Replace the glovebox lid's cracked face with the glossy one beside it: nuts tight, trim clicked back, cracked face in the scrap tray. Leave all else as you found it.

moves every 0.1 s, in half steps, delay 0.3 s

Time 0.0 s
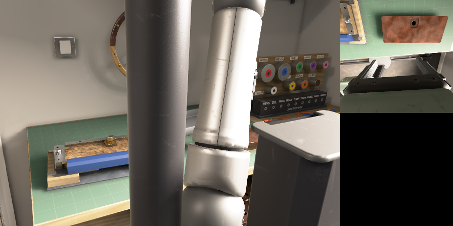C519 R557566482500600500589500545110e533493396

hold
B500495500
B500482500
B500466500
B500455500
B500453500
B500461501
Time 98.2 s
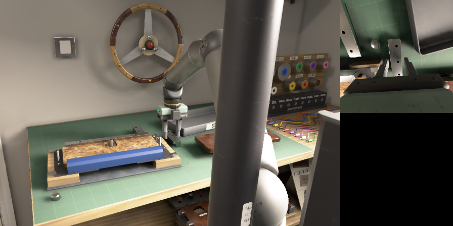C519 R505616518500600500593500537044e533520441

R485464493500506500487
R465452484500514500500
R443450473500524500500
R426458465500534500500
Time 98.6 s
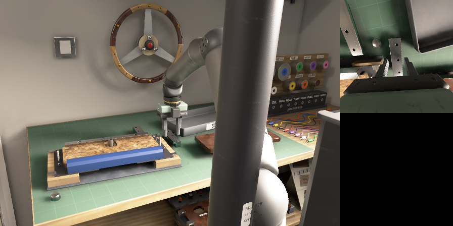C519 R505612518500600500593500536044e533518440

R417470461500546500500
R415478460500558500500
R413484460500570500500
R413490460500582500500
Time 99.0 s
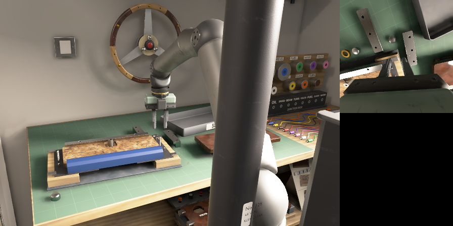C519 R491603512500600500599500515031e527513435

R413492460500586500500
R411496459500586502500
R411502457500578502500
R413504458500566500500
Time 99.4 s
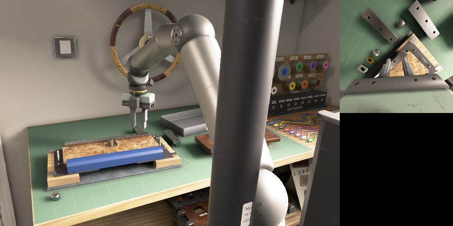C519 R472599503500600500591500460031e515511429

R422508464500556500500
R435512471500544500500e467514492
R455514480500530500500e478512497
R474512488500520502500e484508496
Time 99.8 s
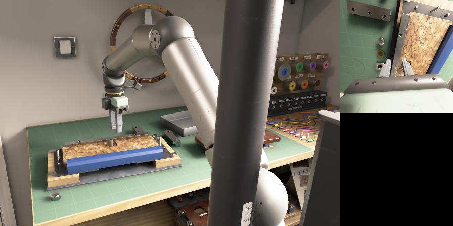C519 R452600493500600500556500417031e503512423

R489510493500510502500e490504498
R496506499500504500500e496502501
R500502500
hold
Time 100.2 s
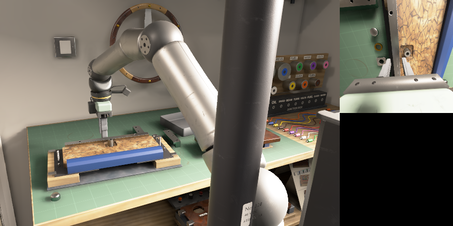C519 R444602489500600500538500407031e496515422

hold
R500506500
R500514500
R502518500
R502516500
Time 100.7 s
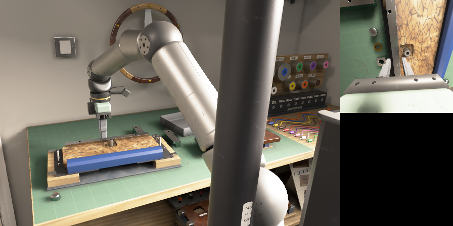C519 R443603489500600500537500407031e496515422

R500512502
R498508502
hold
hold
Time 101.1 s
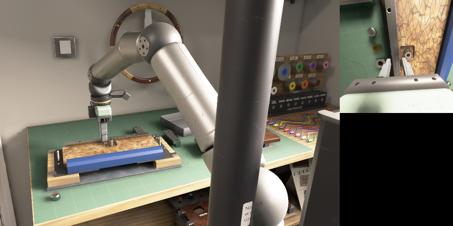C519 R444606489500600500537500407031e496516422

R500500498500500500469
hold
hold
hold
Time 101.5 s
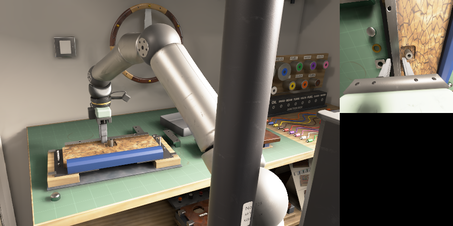C519 R443607489500600500537500407031e495516422

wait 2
R500492500
R500484500
R500470500
R504454499
R517456496
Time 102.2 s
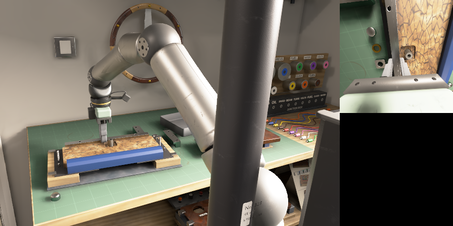C519 R443607489500600500537500407020e495516422

R537460492
R565462484
R589472477
R600482474
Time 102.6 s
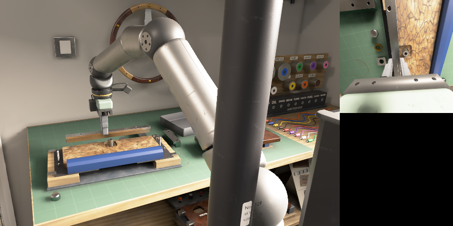C519 R446599489500600500537500407020e497513420

R603490472
R604496474
R604498474
R602502474
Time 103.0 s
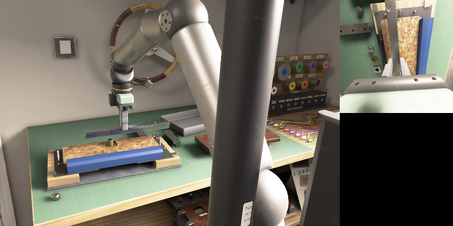C519 R466593484499600500537500407020e508502413

R602504474
R604508474
R604512474
R602516474
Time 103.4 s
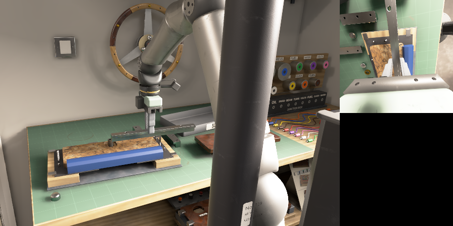C519 R489594478500600500537500407020e520494405

R600520474
R600526475
R596534477
R587548479
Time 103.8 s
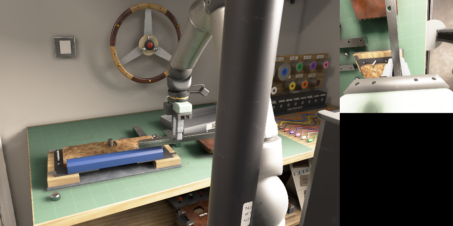C519 R512597472499600500537500407020e529489399

R576556480
R552554487
R526546494
R509534498
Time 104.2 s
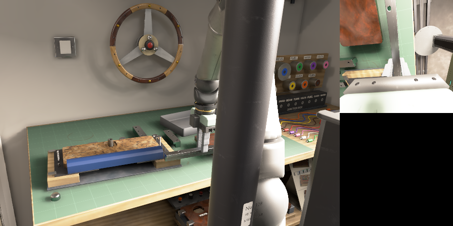C519 R532606467499600500537500407020e534488397

R502520500
R498508500
R498502500
hold
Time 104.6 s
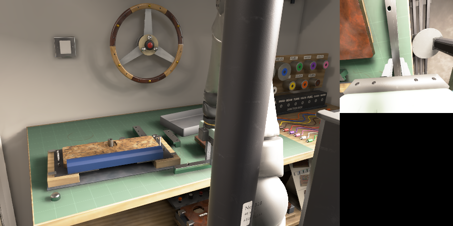C519 R537615466500600500537500407020e535491403

hold
R500500500500500500511
hold
hold
hold
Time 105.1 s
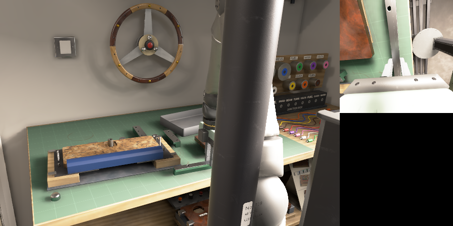C519 R537616466500600500537500407020e535491404

R500492500
R498476500
R480458498500500500521
R452444495
